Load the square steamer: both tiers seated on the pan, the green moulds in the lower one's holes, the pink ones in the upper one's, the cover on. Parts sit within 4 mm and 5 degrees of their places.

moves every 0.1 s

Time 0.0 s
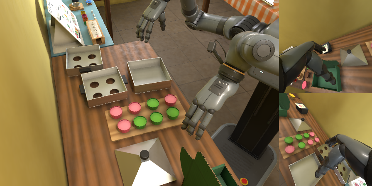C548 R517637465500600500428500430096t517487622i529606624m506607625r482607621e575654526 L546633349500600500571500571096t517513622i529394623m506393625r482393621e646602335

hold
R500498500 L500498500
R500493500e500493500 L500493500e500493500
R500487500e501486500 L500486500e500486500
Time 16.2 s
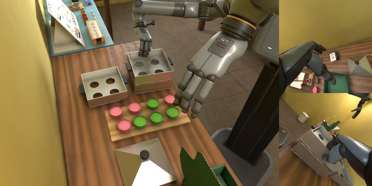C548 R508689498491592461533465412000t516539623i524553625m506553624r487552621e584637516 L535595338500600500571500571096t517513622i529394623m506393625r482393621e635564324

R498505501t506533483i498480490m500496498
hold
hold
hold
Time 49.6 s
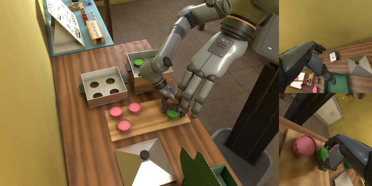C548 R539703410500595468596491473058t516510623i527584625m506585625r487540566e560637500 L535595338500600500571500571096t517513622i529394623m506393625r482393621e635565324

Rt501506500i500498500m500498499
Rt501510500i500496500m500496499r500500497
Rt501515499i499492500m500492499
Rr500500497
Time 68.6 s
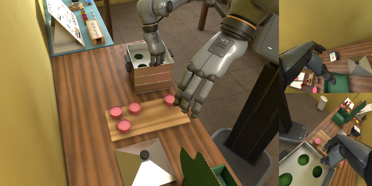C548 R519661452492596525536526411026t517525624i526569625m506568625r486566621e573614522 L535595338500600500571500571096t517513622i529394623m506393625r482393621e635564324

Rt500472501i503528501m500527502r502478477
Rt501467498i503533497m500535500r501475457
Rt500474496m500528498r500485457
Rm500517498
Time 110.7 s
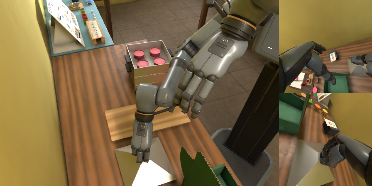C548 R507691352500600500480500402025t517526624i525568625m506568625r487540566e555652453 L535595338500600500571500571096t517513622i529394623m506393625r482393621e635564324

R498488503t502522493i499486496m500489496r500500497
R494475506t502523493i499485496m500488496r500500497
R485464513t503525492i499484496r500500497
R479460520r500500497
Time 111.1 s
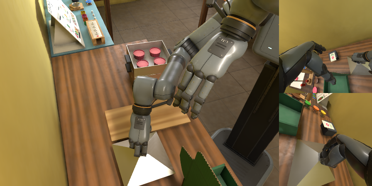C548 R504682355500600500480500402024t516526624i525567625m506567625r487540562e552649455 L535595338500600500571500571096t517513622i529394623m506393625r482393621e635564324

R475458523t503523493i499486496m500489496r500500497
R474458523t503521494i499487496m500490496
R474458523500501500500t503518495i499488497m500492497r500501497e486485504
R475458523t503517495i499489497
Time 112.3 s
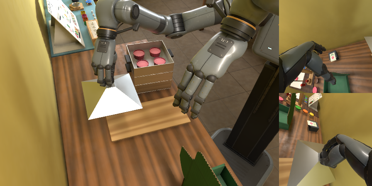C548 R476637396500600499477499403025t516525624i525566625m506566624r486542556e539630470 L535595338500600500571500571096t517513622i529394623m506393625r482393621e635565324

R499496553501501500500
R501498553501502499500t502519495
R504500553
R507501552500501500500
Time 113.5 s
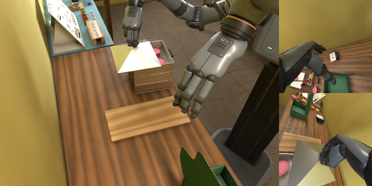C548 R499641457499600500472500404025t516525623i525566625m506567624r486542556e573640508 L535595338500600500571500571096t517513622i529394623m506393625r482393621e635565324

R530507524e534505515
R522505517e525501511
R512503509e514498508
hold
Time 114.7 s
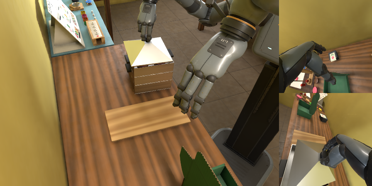C548 R512643471498600501471500404025t516525624i525566625m506566624r486542556e589642514 L535595338500600500571500571096t517513622i529394623m506393625r482393621e635565324

R508504513502501502500e519492510
R504507506e514494508
R501508502e508498504
R501507500
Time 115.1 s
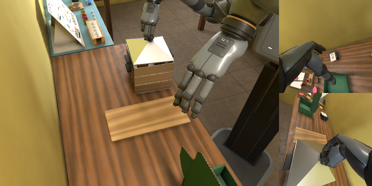C548 R514646475496600503470501405025t516525624i525566625m506566624r486542556e595640517 L535595338500600500571500571096t517513622i529394623m506393625r482393621e635565324

R502505499
R503504498
R502504499499500499500
R500504501498500498500
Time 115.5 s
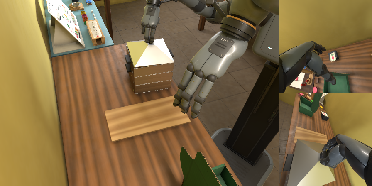C548 R515649474496600502470501405025t516525623i525566625m506567624r486542556e596640517 L535595338500600500571500571096t517513622i529394623m506393625r482393621e635564324

R497505502497500496500
R496505503497500496500
R497503502
R499501501500500499500
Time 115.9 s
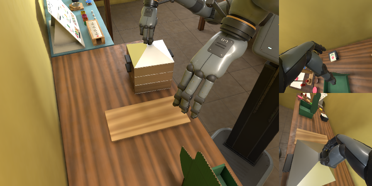C548 R513650475501600498470499405025t516525623i525566625m506566624r486542556e595641516 L535595338500600500571500571096t517513622i529394623m506393625r482393621e635564324

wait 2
Rt503515496i499492498m500494498
Rt501505499i500497499m500498499
Rt500499500i500501500m500501500
R500500500t500499500i500501500m500501500
Rt500498500i500502500m500502500
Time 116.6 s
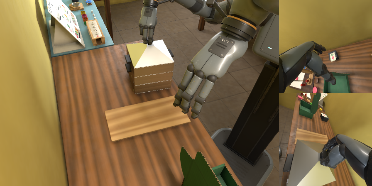C548 R513650475502600499470499405029t516523624i525569625m506568624r486542556e594640516 L535595338500600500571500571096t517513622i529394623m506393625r482393621e635564324

Rt500498500i500502500m500502500
Rt500495500i501507500m500506500r500499502
R500500500t500491500i501511500m500510500r500499505
Rt500493500i501509500r500500506
Rr500499505
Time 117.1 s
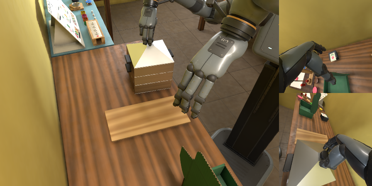C548 R513651475502600499470499405045t516516624i526578625m506577624r487541561e595640516 L535595338500600500571500571096t517513622i529394623m506393625r482393621e635564324

Ri500501500r500499505
R500498500t501499500m500501500r500499504
R500487500t501493500i501506500m500507500
R502474498t500488500i501511500m500512500r500500502
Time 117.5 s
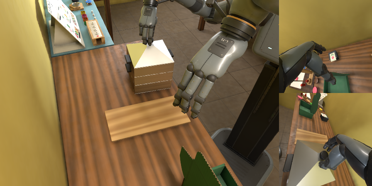C548 R513648475502600499470499405050t517513624i527580625m506580624r487541566e594640517 L535595338500600500571500571096t517513622i529394623m506393625r482393621e635564324

R511465492t500484500i502516500m500516500e494490506
R521463485t500484500i502516499m500516500e502481513
R528465479e506483512
R531470477t500494500e505490507
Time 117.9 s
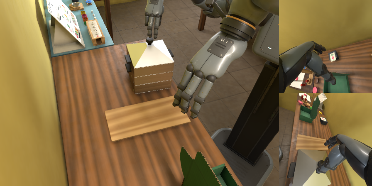C548 R521633470501600499470499405088t517495624i528599625m506599625r487540567e593634521 L535595338500600500571500571096t517513622i529394623m506393625r482393621e635564324

R526477481e505490507
R518485486e506486509
R509492493e504489506
R503498498
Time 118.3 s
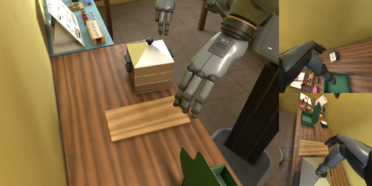C548 R529626463501600499470499405091t517493624i529600624m506601625r487540567e595629524 L535595338500600500571500571096t517513622i529394623m506393625r482393621e635564324

hold
hold
hold
hold
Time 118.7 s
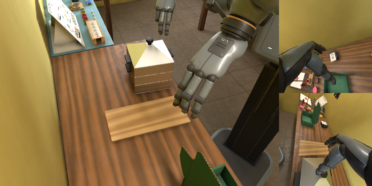C548 R529626463501600499470499405091t517493624i529600624m506601625r487540567e596629524 L535595338500600500571500571096t517513622i529394623m506393625r482393621e635564324

hold
hold
hold
hold
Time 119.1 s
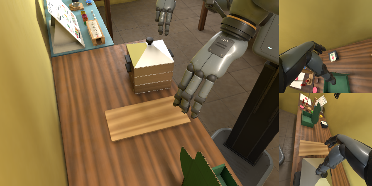C548 R529626463501600499470499405091t517493624i529600624m506601625r487540567e596629524 L535595338500600500571500571096t517513622i529394623m506393625r482393621e635564324

hold
hold
hold
hold
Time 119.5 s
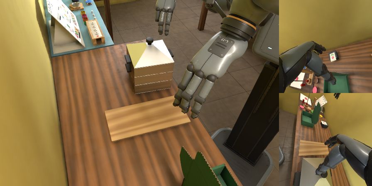C548 R529626463501600499470499405091t517493624i529600624m506601625r487540567e596629524 L535595338500600500571500571096t517513622i529394623m506393625r482393621e635564324

done
